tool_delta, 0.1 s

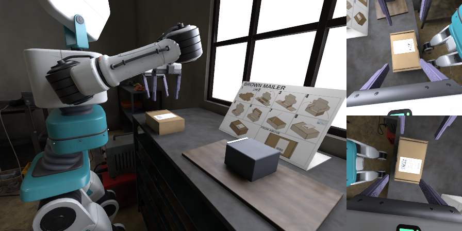R -38 137 794, -6 99 12, 88 0 47, 110. L -92 155 959, 22 88 -42, -88 0 -47, 109. Base. Camera 324, 0 28 96, 100 -1 0

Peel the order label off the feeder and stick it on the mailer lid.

R495505495500500500500 L478512466500495501500 B500500500
